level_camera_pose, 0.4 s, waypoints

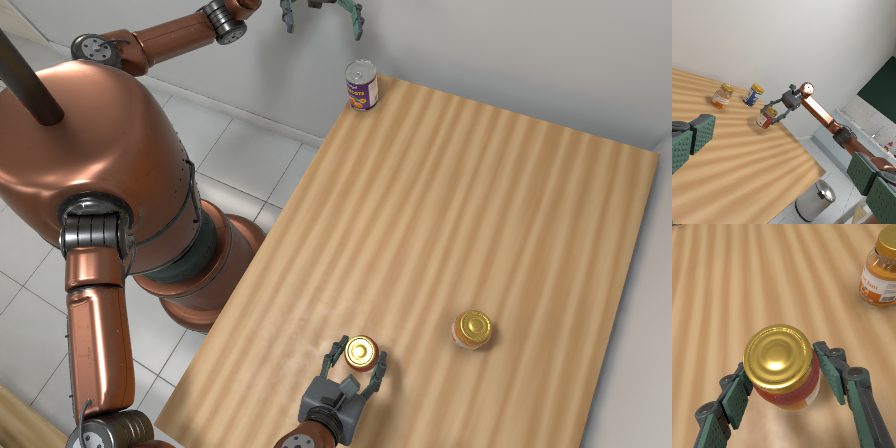R -65 813 73, 27 72 63, 92 0 -39, 69. L -107 600 712, 12 7 -99, -92 -38 -14, 138. Camera 917, -13 91 40, 99 14 0
R484703268527572563592500461069 L473650428512507401408462486138

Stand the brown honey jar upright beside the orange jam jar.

R512697299530572563591500458059
